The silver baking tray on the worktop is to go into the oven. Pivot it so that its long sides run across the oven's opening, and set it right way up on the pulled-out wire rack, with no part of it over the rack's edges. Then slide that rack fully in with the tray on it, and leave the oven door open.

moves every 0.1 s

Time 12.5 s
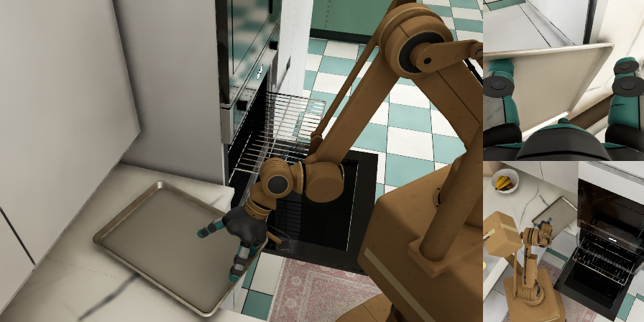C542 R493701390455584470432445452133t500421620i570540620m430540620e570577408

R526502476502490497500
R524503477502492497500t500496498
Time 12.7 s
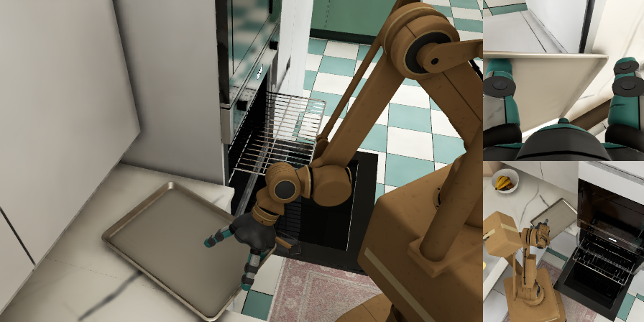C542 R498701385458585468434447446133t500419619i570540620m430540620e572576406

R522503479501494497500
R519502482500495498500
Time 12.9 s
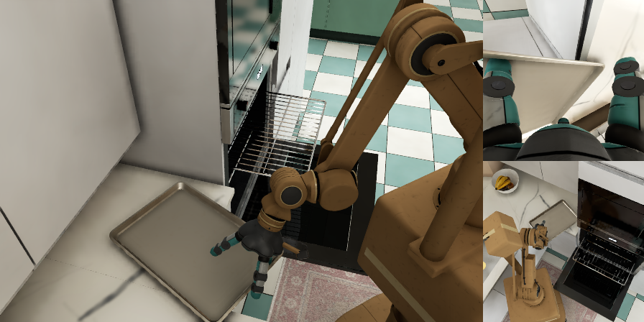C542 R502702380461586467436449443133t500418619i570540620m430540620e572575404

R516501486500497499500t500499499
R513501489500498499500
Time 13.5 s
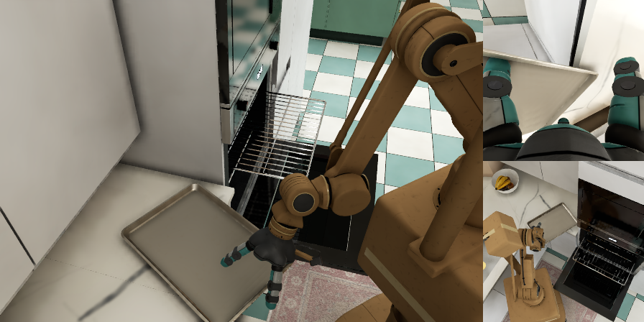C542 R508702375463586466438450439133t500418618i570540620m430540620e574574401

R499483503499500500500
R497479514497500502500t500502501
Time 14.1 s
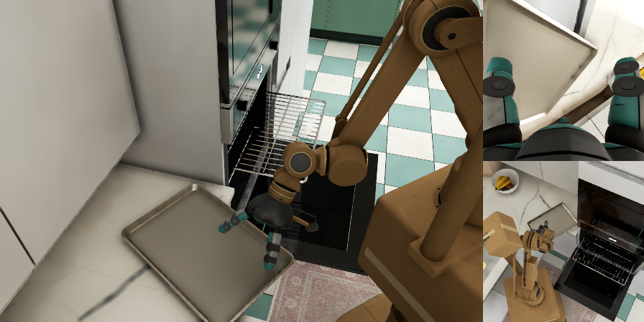C542 R506691393456577454447436444133t500419620i570540620m430540620e579569412

R497494552490497509500
R498493552490497509500
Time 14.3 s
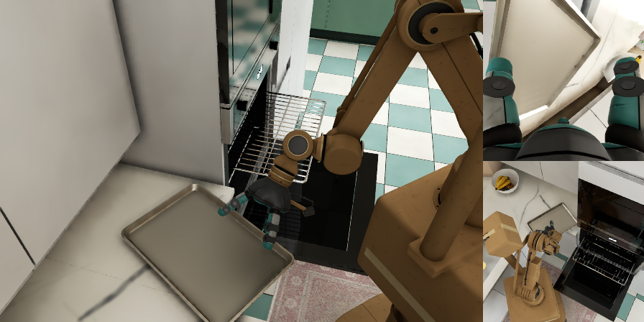C542 R505689404452571448452429448133t500419620i570540620m430540620e578570420

R498493552490497510500
R498493552490497509500
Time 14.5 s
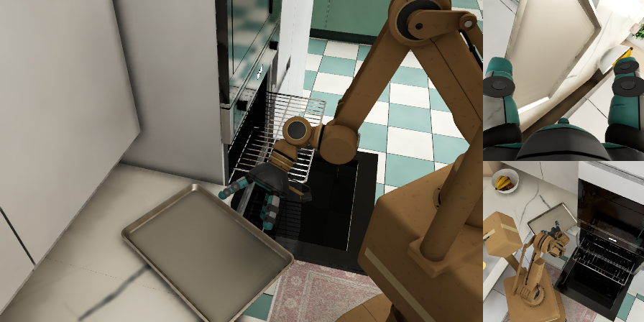C542 R505688415449563442459422453133t500419620i570540620m430540620e578572428

R497494550490497509500
R498494544491497508500
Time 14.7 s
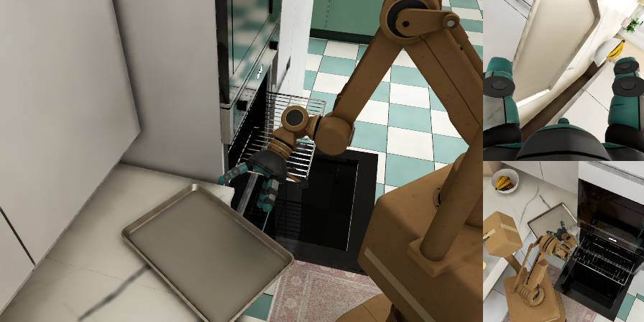C542 R504686425446555436465417458133t500419620i570540620m430540620e578575437

R498496536493497507500
R499497525495498505500
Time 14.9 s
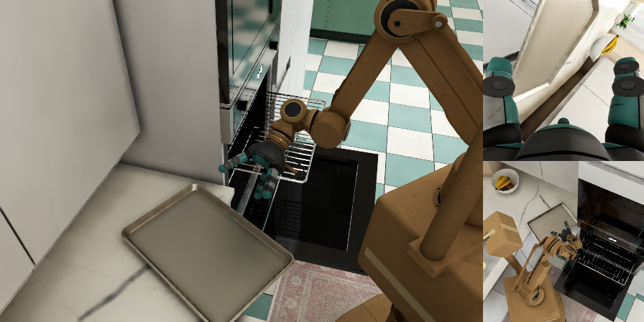C542 R504685433445550433469413461133t500419620i570540620m430540620e578578442

R500499515497499503500
R501500506
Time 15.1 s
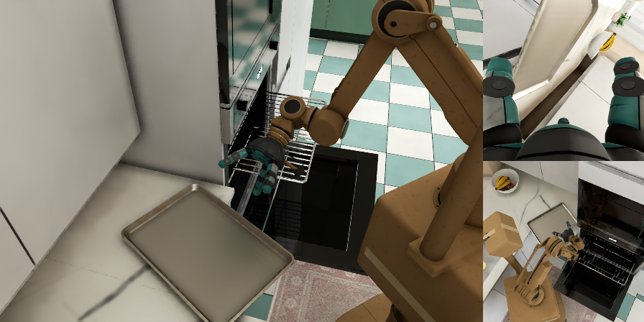C542 R504685435445548432471412462133t500419620i570540620m430540620e578580445

R501500501
hold
hold
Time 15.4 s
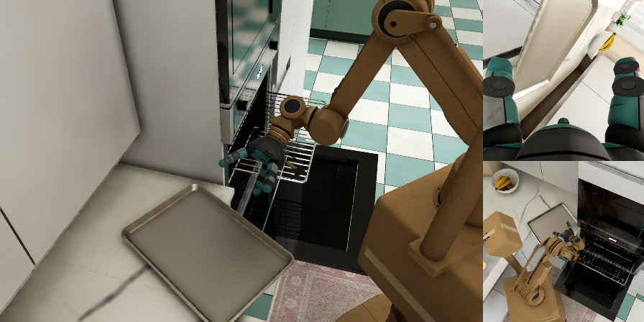C542 R504685435445548432471412462133t500419620i570540620m430540620e578580445

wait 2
R501504500e500503500
R501510500e500509499
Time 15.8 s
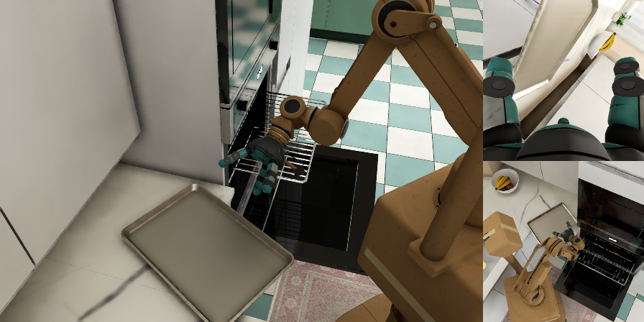C542 R504685435445548432471412462133t500419620i570540620m430540620e578580445

R501518500e500517500
R501525499e499523500
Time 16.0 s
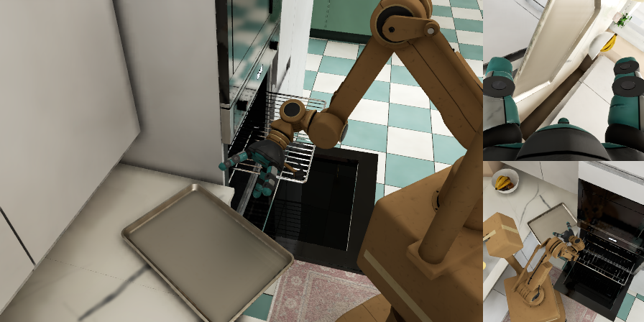C542 R504689435445548432471412462133t500419620i570540620m430540620e578584446

R501528499e497526502
R501526500e498524501
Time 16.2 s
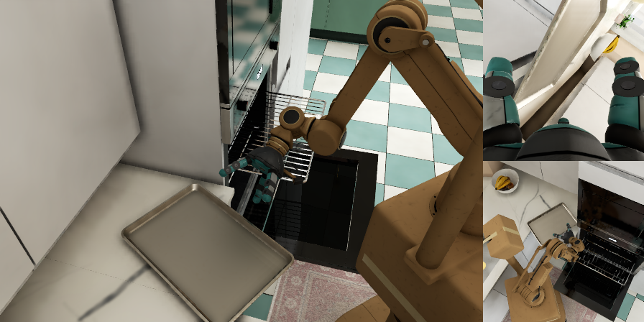C542 R504695435445548432471412462133t500419620i570540620m430540620e577589446

R501522500e500521500
R501522500e500521500
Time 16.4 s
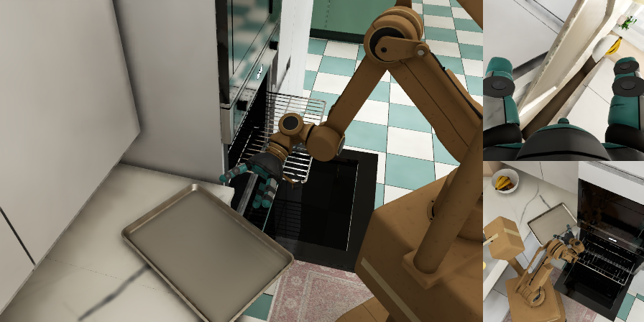C542 R504699435445548432471412462133t500419620i570540620m430540620e577594446

R501523499e500522500
R501522499e501521500
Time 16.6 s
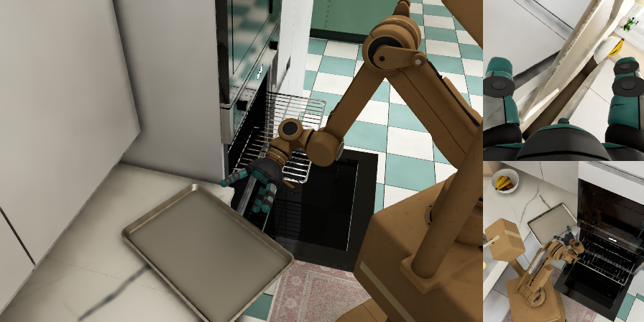C542 R504704435445548432471412462133t500419620i570540620m430540620e577599446

R501519500e503519498
R501513500e504514498
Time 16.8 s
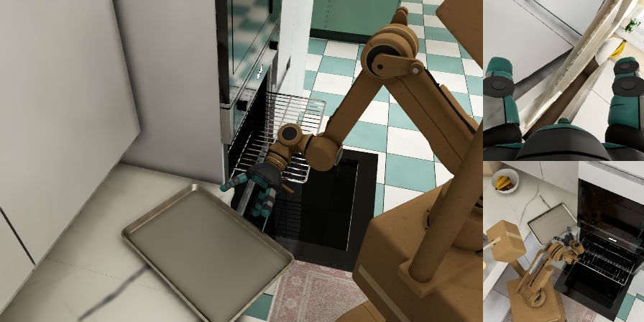C542 R504709435445548432471412462133t500419620i570540620m430540620e577603446

Re503506498
hold
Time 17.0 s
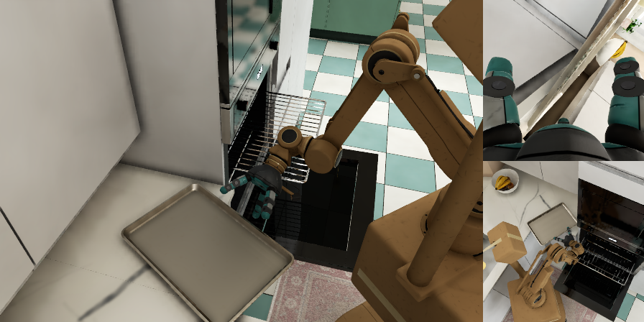C542 R504710435445548432471412462133t500419620i570540620m430540620e578605445

hold
hold
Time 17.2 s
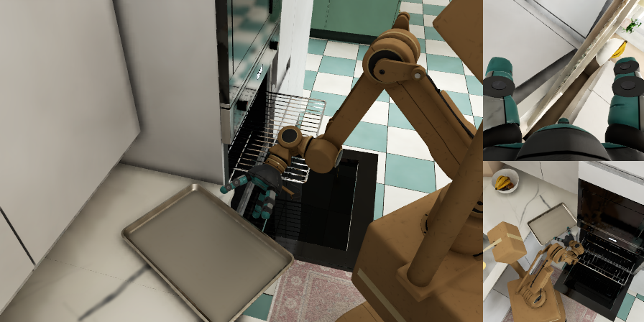C542 R504710435445548432471412462133t500419620i570540620m430540620e578605445

hold
R497504496500503499500
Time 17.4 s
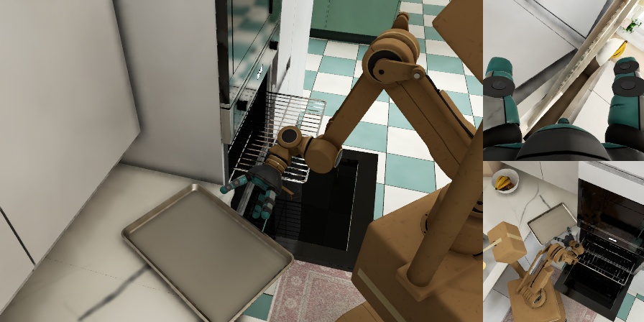C542 R504710435445548432471412462133t500419620i570540620m430540620e578605445

R493507491500506499500
R488511485500507499500
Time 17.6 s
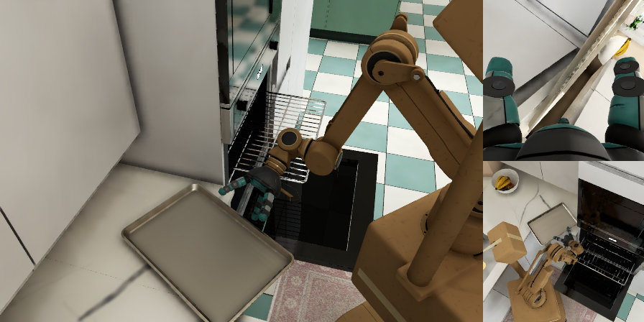C542 R502711434442548434469412464133t500419620i570540620m430540620e577605444

R485515481500507499500
R482517479
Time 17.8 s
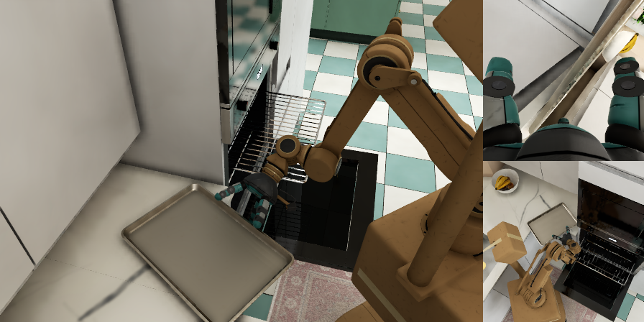C542 R499714430440548437466413465133t500419620i570540620m430540620e574607442

R482516479500502500500
R485513483
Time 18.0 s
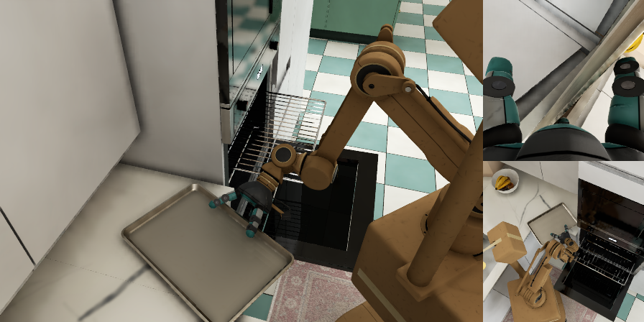C542 R494717425439549438466413466133t500419620i570540620m430540620e570610440

R489510487
R492508491
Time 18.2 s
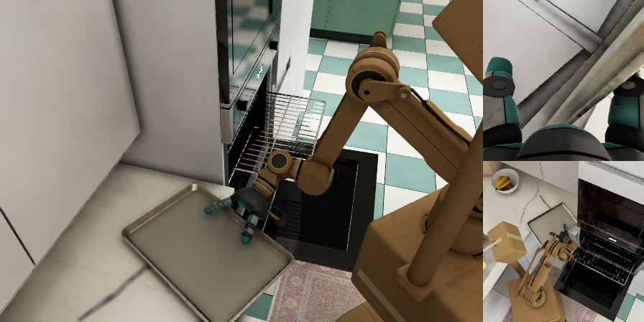C542 R492720423439548438465413466133t500419620i570540620m430540620e568612438

R494506493
R497504496
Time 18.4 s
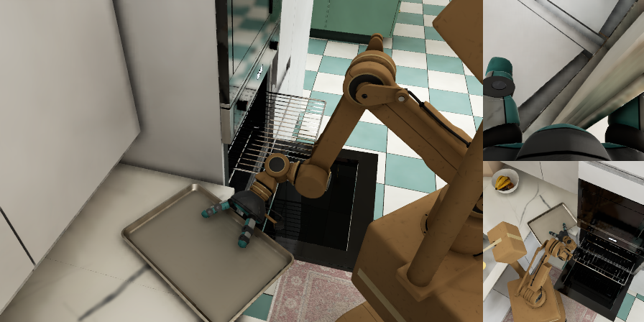C542 R490721421438548438466413466133t500419620i570540620m430540620e567614438

hold
hold
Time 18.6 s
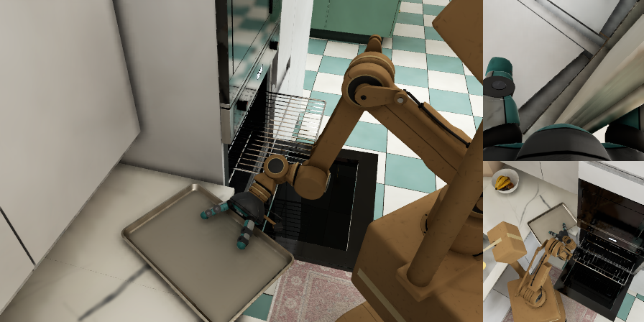C542 R490721421438548438466413466133t500419620i570540620m430540620e566614437

R501500500
Rt500502500
Rt500513503
Rt500535506
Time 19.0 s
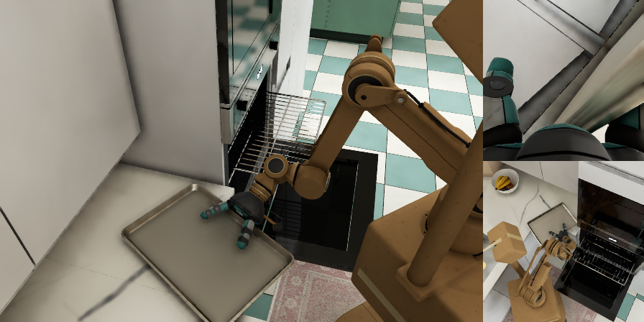C542 R490721421438549438465413466133t500423620i570540620m430540620e566614437

Rt500525506
Rt500514505
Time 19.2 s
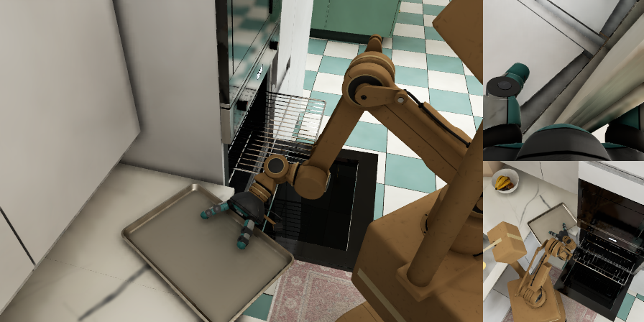C542 R490721421438549438465413466127t500439624i570540620m430540620e566614437

Rt500519501
Rt500525498
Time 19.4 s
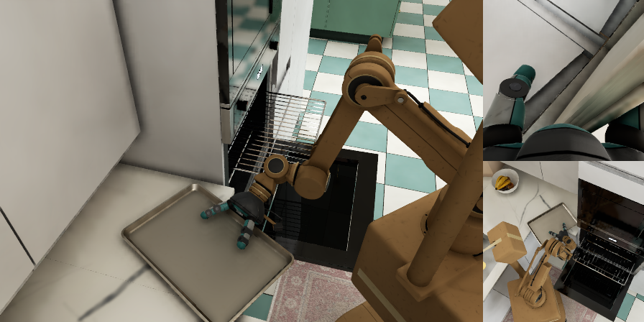C542 R490721421438549438465413466121t500448628i570540620m430540620e566614437

Rt500531495
Rt500526493
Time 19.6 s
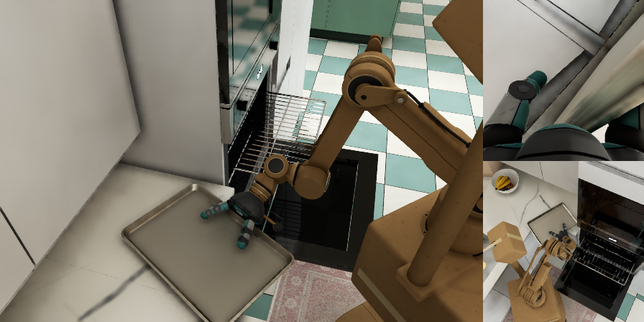C542 R490721421438549438465413466108t500467626i570540620m430540620e566614437

Rt500523492
Rt500521490
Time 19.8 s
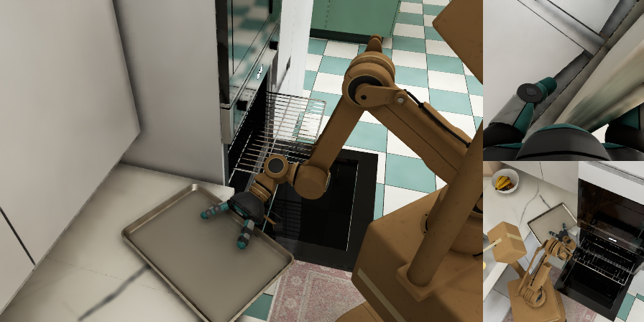C542 R490721421438549438465413466099t500481622i570540620m430540620e566614437

Rt500520489
Rt500519487
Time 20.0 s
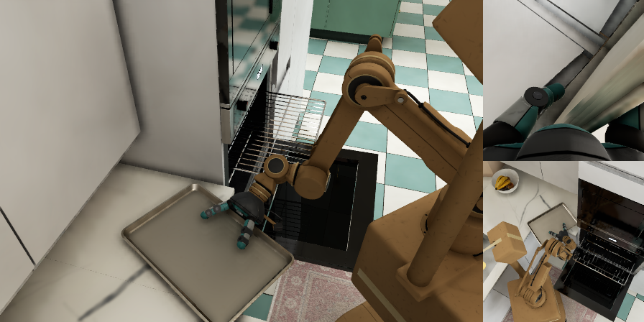C542 R490721421438549438465413466090t500493616i570540620m430540620e566614437

Rt500518485
Rt500517483
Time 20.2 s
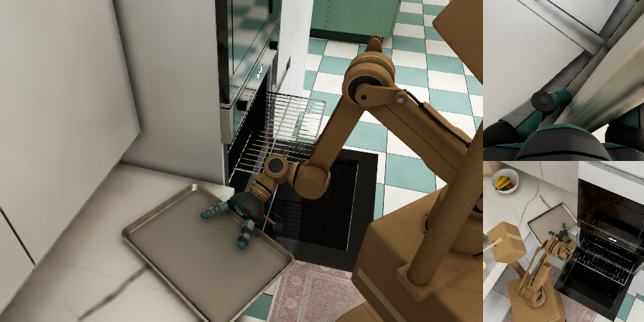C542 R490721421438549438465413466089t500504608i570540620m430540620e566614437

Rt500515481
Rt500515477
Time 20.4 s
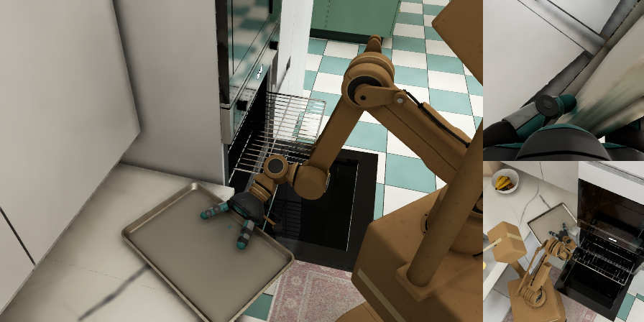C542 R489721421439549438465413466092t500508605i570540620m430540619e566614437

Rt500515472
hold
Rm501499501
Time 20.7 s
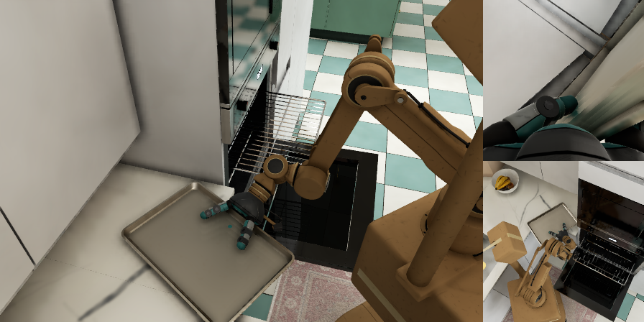C542 R490721421439549438465413465094t500510603i570541619m429541619e566614437

Ri499499501m502499501
R502498499i498499501
R502492499t500514474
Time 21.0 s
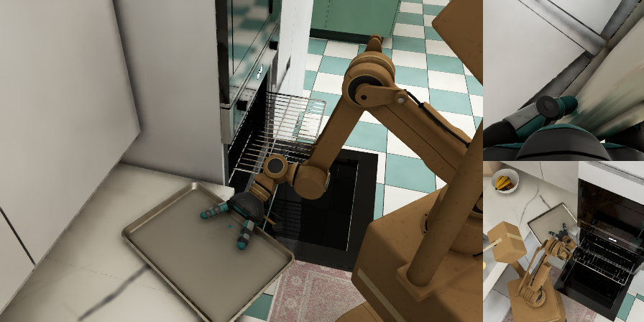C542 R490721421439550438465413465094t500510603i571541619m429541619e567614437

R504485498
R508479495
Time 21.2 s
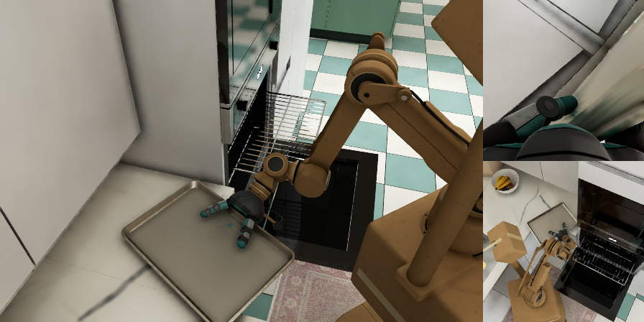C542 R490719420439550438464413465094t500510603i570541619m430541619e568611436

R512476493
R511480493
